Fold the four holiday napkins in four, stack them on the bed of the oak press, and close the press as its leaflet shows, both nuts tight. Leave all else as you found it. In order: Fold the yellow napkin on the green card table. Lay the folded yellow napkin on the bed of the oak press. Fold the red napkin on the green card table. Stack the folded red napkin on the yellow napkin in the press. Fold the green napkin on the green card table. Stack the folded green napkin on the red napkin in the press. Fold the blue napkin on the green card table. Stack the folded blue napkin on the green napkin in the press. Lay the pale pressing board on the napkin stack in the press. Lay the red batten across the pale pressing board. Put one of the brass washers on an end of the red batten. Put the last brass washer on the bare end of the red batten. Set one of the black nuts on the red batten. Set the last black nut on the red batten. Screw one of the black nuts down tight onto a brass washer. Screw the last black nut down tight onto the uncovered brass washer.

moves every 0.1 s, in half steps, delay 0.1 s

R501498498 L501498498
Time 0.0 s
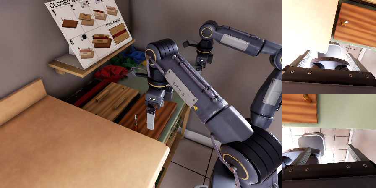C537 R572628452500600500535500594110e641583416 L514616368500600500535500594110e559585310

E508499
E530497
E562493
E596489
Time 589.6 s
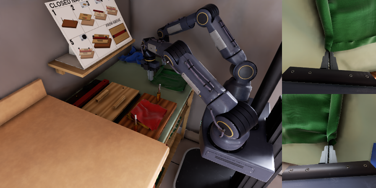C537 R542665551510599503402510520002e584567499 L515665501508600496575492435002e539588431

R462514517 L464514515
R467512516500496500500 L465514514501504502500
R480506510 L481508507
L494500499
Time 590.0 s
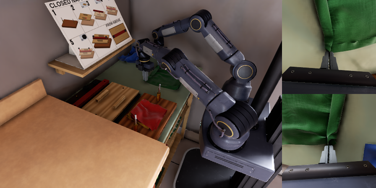C537 R534668555511599503402510517002e578574502 L508669504507600496574492433002e538599436

hold
R502498496
L500500497
R503494498503500500500 L503496498
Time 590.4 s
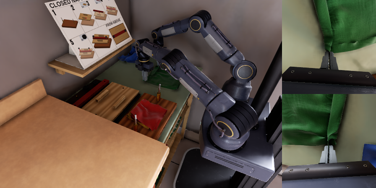C537 R534669555510599503402510517002e577575502 L508669505507600497574493433002e538599437

R512476493502506503500 L514478492501494502500
R523456487504510505500 L525456486502490506500
R531446484505512506500 L529444482503486508500
R531444484506514508500 L531444481503486508500
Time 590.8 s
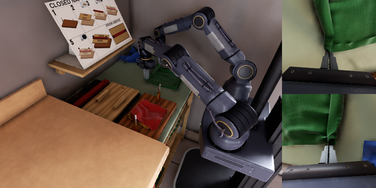C537 R537663553508600505403507522002e580570501 L511663503505600498577495436002e539593434

R529444485503514508500 L529446482502486506500
R531442484505514506500 L529442482502488506500
R537434482504512505500e546456472 L534432481502488506500
R541424478504508505500e555456470 L540422477502490506500
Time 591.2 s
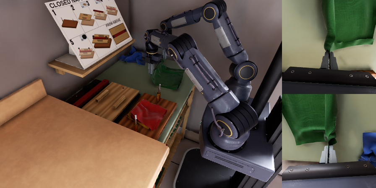C537 R543651550503600507405500532002e590560496 L517651500500600500583500444002e542579428

R544416479502508506500e564456471 L543416474501492504500
R544414479502508506500 L543416474501492504500
R543416477502508503500 L541418478502492503500
R546414477504510505500 L543416477504492505500
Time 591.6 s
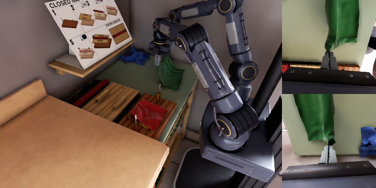C537 R552634546499600509407496538002e604550489 L526634496496600502587504450002e549567420

R544418479504510505500 L542418475502492506500
R544414479502508506500 L543414474501490504500
R540412479501508502500 L538412478501492502500
R538406481501508502500 L535408480501494502500
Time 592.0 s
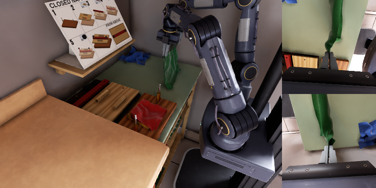C537 R561616542495599510410491543002e622544486 L535616491493600504589508456002e556558413

R537404482501506502500 L535406480501494502500
R537400482501506502500 L537402479501492502500
R535402480501506502500 L537404479500492503500
R534408481501506502500 L533414480500494503500
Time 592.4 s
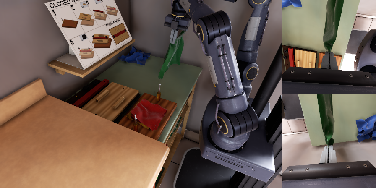C537 R569597538494599511413490547002e636544487 L542596488492600505591509461002e561554409

R524442489 L520446487
L507478492
hold
R499496498
